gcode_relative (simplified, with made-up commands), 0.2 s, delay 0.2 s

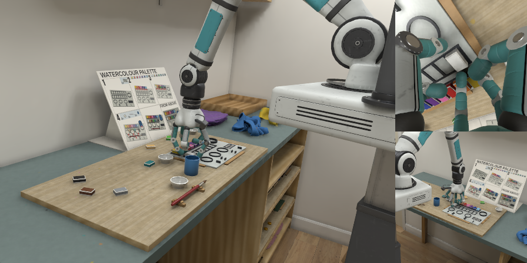R 514 72 40, 0 -1 -100, 97 22 0, 38, tips 0 -43 146, 26 -8 108, 11 16 146, -10 15 146, -26 -8 109. Base. Camera -186 875 406, 62 -74 -27, -75 -65 9

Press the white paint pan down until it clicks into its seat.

G91 G1 X0.1 Y-0.1 Z4.0 A0.0 B0.0 C0.0 S35.9
